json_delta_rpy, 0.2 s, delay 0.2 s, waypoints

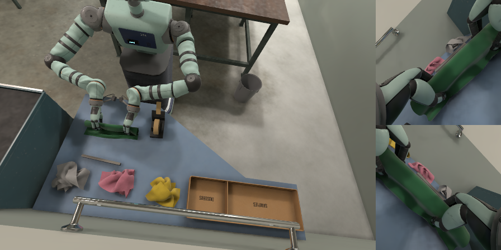R 630 -111 19, 34 7 -94, 94 0 34, 0, tips 13 36 103, 17 49 104, 4 48 104. L 630 35 20, 34 -7 -94, -94 0 -34, 0, tips 14 -34 103, 18 -47 105, 4 -46 104. Base. Camera 961 297 875, -44 5 -90, -12 99 11

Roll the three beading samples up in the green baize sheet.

{"right": {"position": {"x": -6.8, "y": 0.2, "z": -1.2}, "rotation": {"roll": -0.1, "pitch": -1.1, "yaw": 0.0}, "grip": 0.19, "thumb": {"thumb_x": -0.8, "thumb_y": -11.8, "thumb_z": 2.0}, "index": {"index_x": 0.1, "index_y": 6.2, "index_z": 1.4}, "middle": {"middle_x": 0.0, "middle_y": 6.4, "middle_z": 1.3}}, "left": {"position": {"x": -7.2, "y": -0.4, "z": -1.1}, "rotation": {"roll": 0.0, "pitch": -1.2, "yaw": 0.0}, "grip": 0.19, "thumb": {"thumb_x": -1.3, "thumb_y": 10.3, "thumb_z": 1.7}, "index": {"index_x": -0.3, "index_y": -7.9, "index_z": 0.8}, "middle": {"middle_x": -0.5, "middle_y": -8.1, "middle_z": 1.3}}, "base": {"forward": -0.2, "left": -0.3, "turn_left": 0.0}}
